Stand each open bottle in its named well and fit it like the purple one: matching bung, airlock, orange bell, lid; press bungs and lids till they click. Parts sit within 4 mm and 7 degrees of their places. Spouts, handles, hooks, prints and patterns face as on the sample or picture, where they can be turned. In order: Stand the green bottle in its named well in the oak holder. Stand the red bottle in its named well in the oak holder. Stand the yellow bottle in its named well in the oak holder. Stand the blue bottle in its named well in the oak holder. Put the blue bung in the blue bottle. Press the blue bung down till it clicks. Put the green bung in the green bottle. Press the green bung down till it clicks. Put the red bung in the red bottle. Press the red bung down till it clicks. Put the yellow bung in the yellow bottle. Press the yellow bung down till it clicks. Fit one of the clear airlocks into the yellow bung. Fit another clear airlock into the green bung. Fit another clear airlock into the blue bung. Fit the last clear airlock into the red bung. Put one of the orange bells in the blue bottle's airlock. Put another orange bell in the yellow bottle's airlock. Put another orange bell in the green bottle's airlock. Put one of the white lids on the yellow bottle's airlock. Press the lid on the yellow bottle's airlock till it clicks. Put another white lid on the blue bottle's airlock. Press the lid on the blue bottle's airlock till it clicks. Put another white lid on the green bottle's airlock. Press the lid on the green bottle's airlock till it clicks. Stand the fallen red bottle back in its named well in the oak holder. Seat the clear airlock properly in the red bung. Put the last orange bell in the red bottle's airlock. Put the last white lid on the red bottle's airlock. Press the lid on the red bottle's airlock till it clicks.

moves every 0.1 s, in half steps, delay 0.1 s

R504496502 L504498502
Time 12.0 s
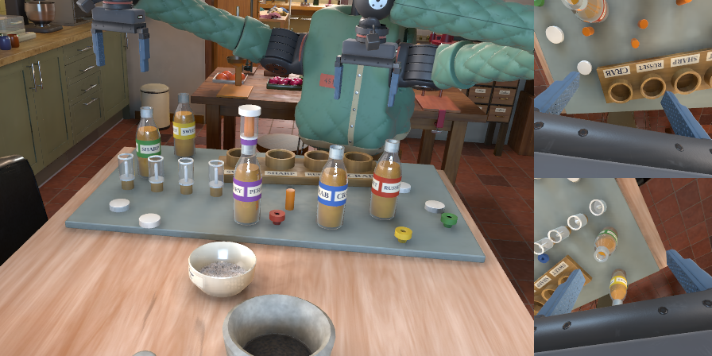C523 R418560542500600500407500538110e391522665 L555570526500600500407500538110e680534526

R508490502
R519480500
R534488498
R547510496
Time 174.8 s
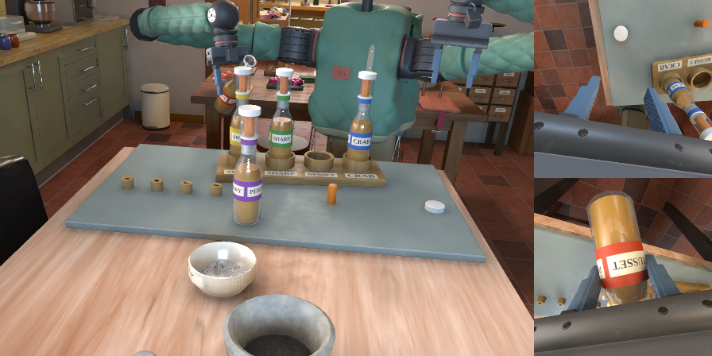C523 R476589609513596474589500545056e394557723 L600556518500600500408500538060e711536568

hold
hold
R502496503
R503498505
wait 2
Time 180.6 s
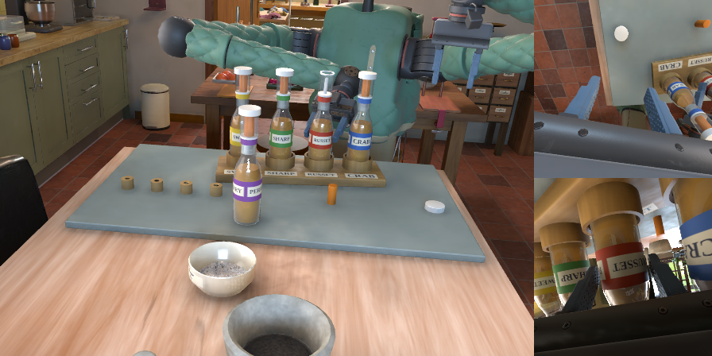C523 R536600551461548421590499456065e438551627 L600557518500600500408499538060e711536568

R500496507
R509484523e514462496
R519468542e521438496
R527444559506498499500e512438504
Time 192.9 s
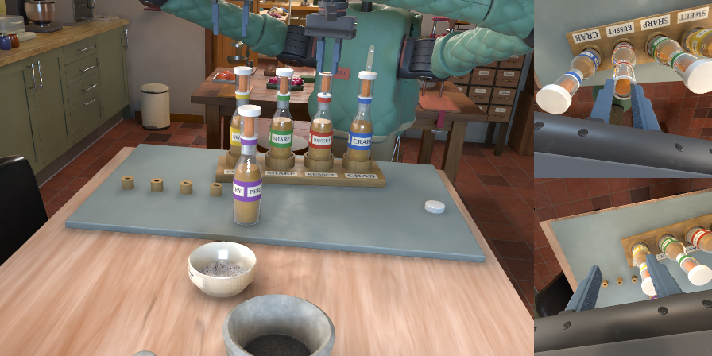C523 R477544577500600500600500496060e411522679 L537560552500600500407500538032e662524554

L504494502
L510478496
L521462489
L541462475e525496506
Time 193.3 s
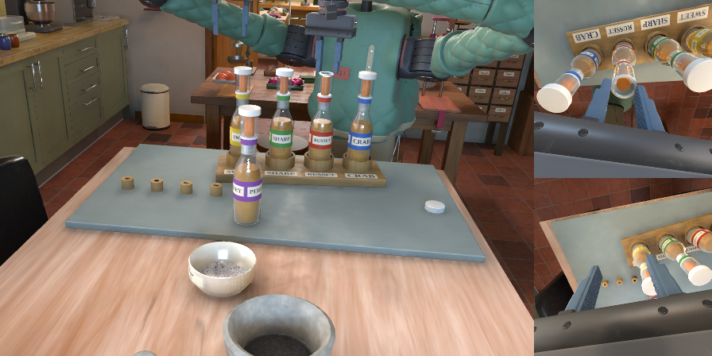C523 R477544577500600500600500496060e411522679 L537558552500600500407501538032e662524554

L562480459500500500527e544508506
L578508447e558528502
L585534443e566544499
L582554442e564550500
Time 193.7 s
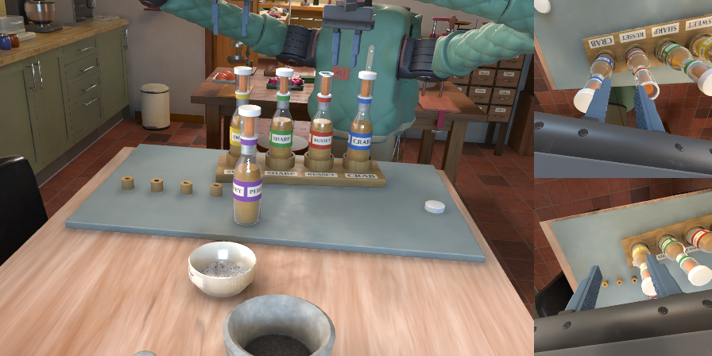C523 R477543577500600500600500496060e411522679 L548554545500600500407500538035e672524556

L578562444e560550503
L574568449
L573572450
L572576453
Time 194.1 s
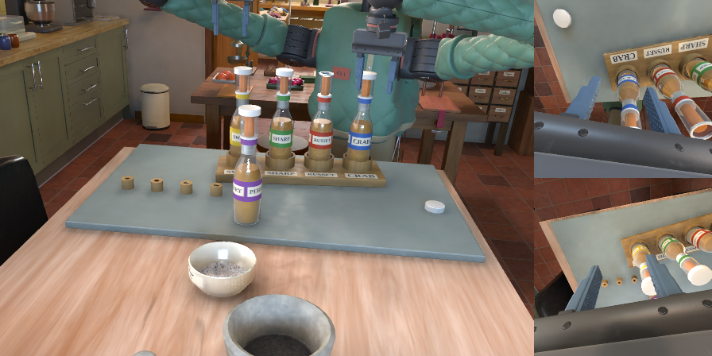C523 R477543577500600500600500496060e411522679 L564567533500600500407500538059e686533557

L569576452
L569578452e546546509
L568580453e541544510
L568580453e540544511
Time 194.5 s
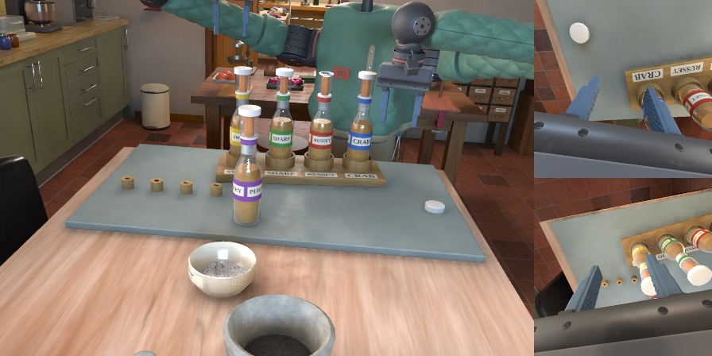C523 R478543577500600500600500496060e411522679 L578583523500600500407500538059e698544559

L564580455e534546509
L564580455e532542510
L557578460
L548576468
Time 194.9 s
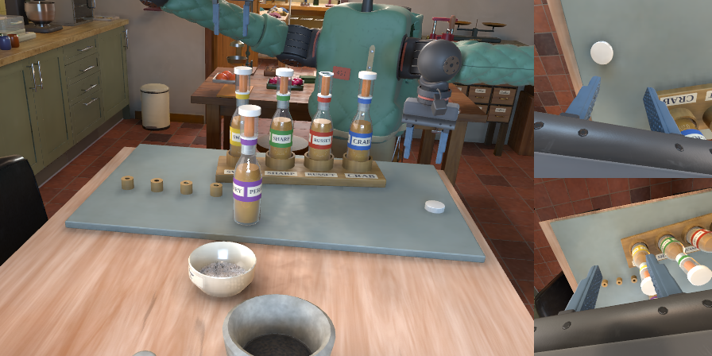C523 R478543577500600500600500496060e411522679 L591600513500600500407500538059e708552563

L533566477
L522552486
L510538494
L503518501
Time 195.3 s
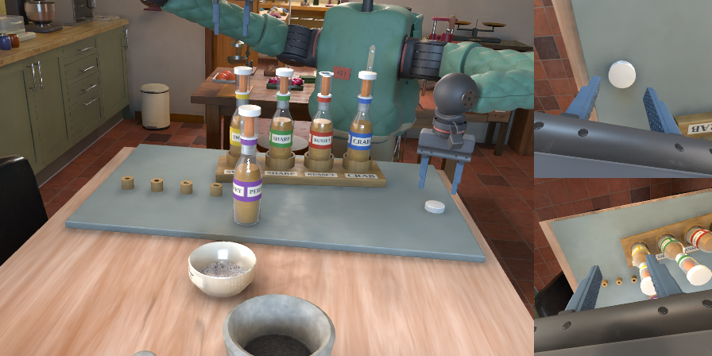C523 R478543577500600500600500496060e411522679 L599615507500600500407500538059e712558565

L499504503
hold
hold
hold
hold
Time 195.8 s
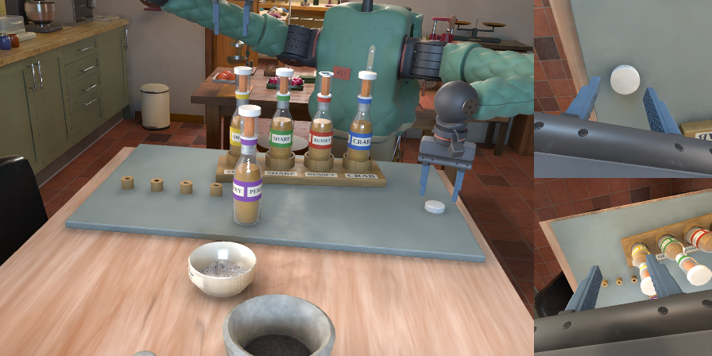C523 R478543577500600500600500496060e411522679 L600618507500600500407500538059e713559565

L495494503
hold
hold
hold
L499508503
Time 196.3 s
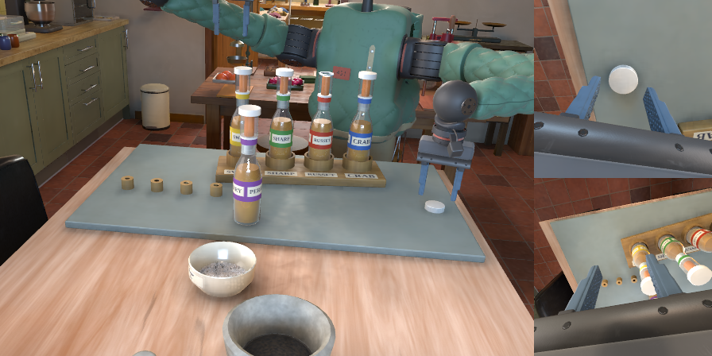C523 R478543577500600500600500496060e411522679 L599617507500600500407500538059e712559565

L499520503
L499528503
L499524503e491508494
L499520503e491506494
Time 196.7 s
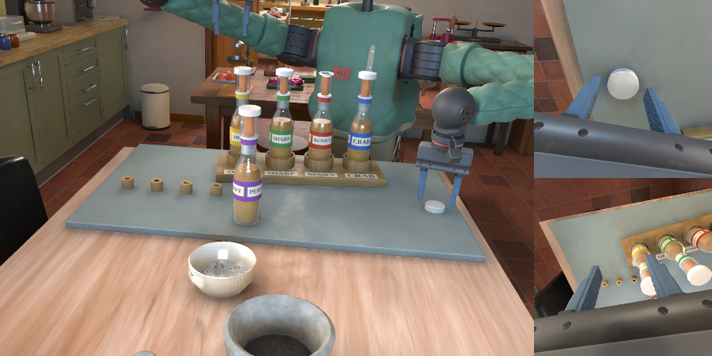C523 R478543577500600500600500496060e411522679 L599622507500600500407500538059e712561564

L499510503e489502493
L499504503e489504493
hold
hold
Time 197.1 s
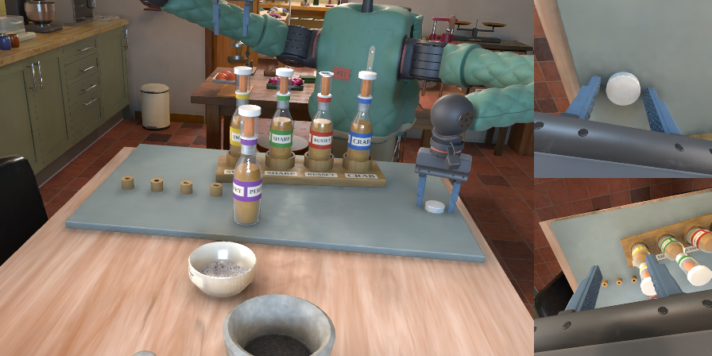C523 R478543577500600500600500496060e411523679 L599625507500600500407500538059e712561564

L499496503500500500478
hold
hold
hold
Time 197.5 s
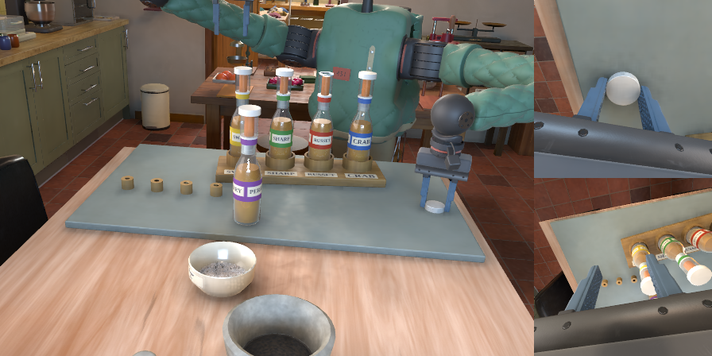C523 R478543577500600500600500496060e411523679 L599625507500600500407500538042e712561564

L498482504
L493456507500500500494
L480430517
L464412529
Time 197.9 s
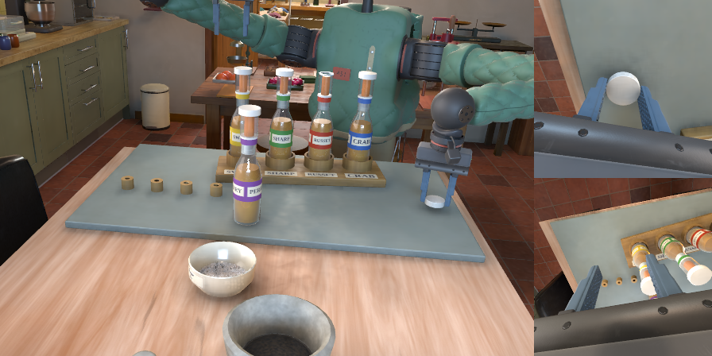C523 R478543577500600500600500496060e411523679 L599619508500600500407500538042e712560564

L452406540
L445404544500500500500e457462480
L439406545e451458478
L439410545e447456479
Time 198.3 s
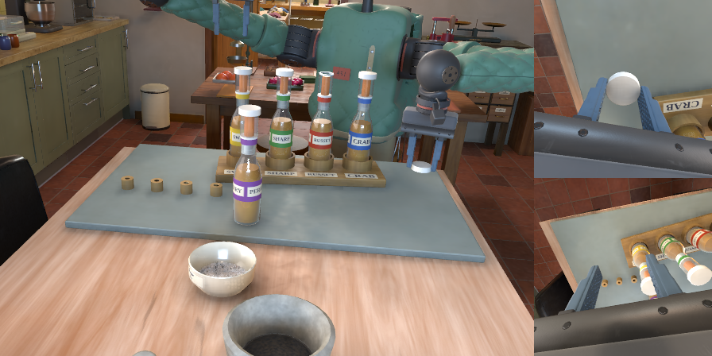C523 R478543577500600500600500496060e411522679 L589601515500600500407500538042e707553562

L438412548
L436408549
L436410552
L436416552
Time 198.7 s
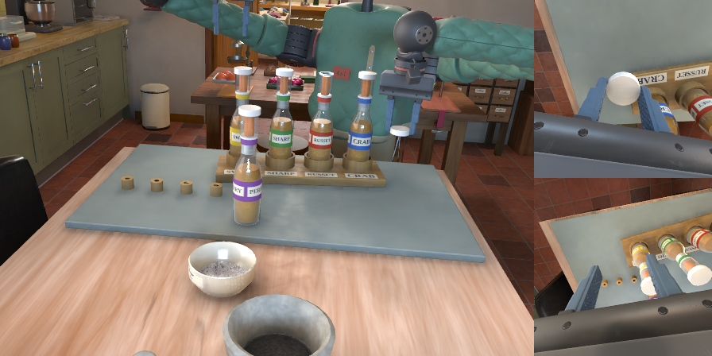C523 R478543577500600500600500496060e411522679 L576583524500600500407500538042e698544559

L431414552e430456482
L431418552e429454485
L428418554e426454487
L431424555e424458488
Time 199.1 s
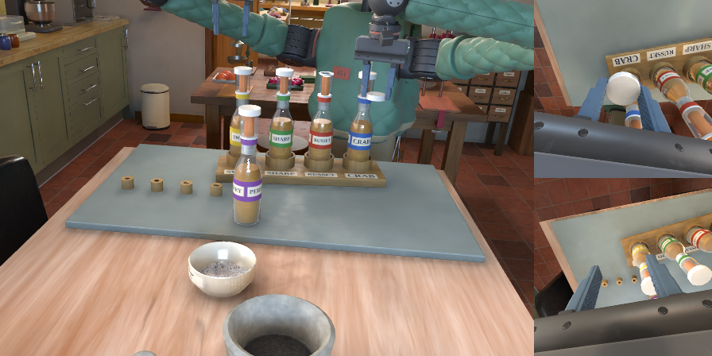C523 R477543577500600500600500496060e411522679 L562567534500600500407500538042e686534557

L427430557e421460490
L425436558e419462491
L427450557e419470491
L436470552e429480492
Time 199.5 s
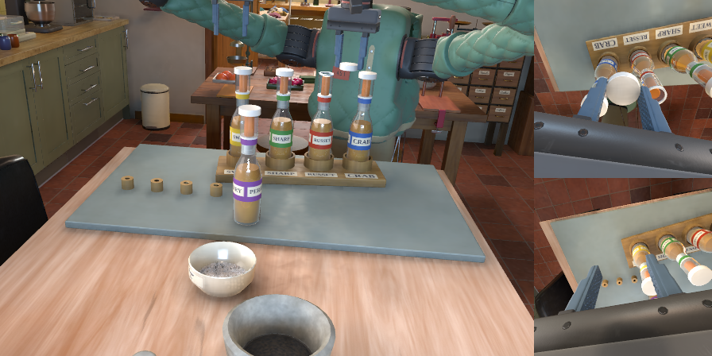C523 R477543577500600500600500496060e411522679 L546553546500600500407500538042e672524556

L450496541e443496491
L469512526e461506491
L487518513
hold
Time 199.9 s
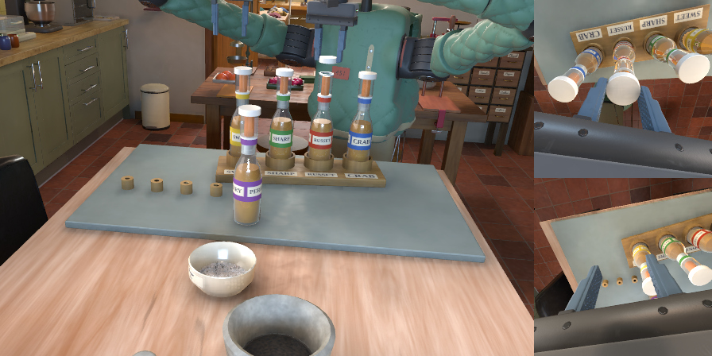C523 R477544577500600500600500496060e411522679 L537553553500600500407500538042e661521555

L502502503
hold
hold
hold
